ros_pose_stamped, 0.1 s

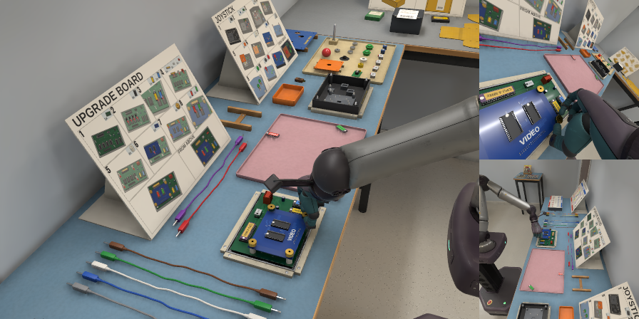R 442 141 30, 0 -1 -100, 46 -89 1, 9, tips 18 29 107, 18 62 107, 7 45 63, -10 42 56, -22 42 51. Base. Camera 275 859 693, 33 -75 -57, -92 -39 -3
pose: {position: {x: 0.4424, y: 0.1415, z: 0.0300}, orientation: {x: 0.972, y: 0.237, z: -0.001, w: 0.003}}
gripper: {position: 0.0094}
thumb: {thumb_x: 0.0176, thumb_y: 0.0293, thumb_z: 0.1065}
index: {index_x: 0.0181, index_y: 0.0623, index_z: 0.1074}
middle: {middle_x: 0.0066, middle_y: 0.0451, middle_z: 0.0629}
ring: {ring_x: -0.0103, ring_y: 0.0422, ring_z: 0.0559}
little: {little_x: -0.0218, little_y: 0.0415, little_z: 0.0507}
base: {forward: 0.0000, left: 0.0000, turn_left: 0.000}

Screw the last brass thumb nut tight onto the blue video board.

pose: {position: {x: 0.4437, y: 0.1404, z: 0.0305}, orientation: {x: 0.873, y: 0.488, z: -0.001, w: 0.003}}
gripper: {position: 0.0110}
thumb: {thumb_x: 0.0176, thumb_y: 0.0293, thumb_z: 0.1055}
index: {index_x: 0.0171, index_y: 0.0653, index_z: 0.1074}
middle: {middle_x: 0.0066, middle_y: 0.0441, middle_z: 0.0669}
ring: {ring_x: -0.0103, ring_y: 0.0422, ring_z: 0.0589}
little: {little_x: -0.0218, little_y: 0.0405, little_z: 0.0537}
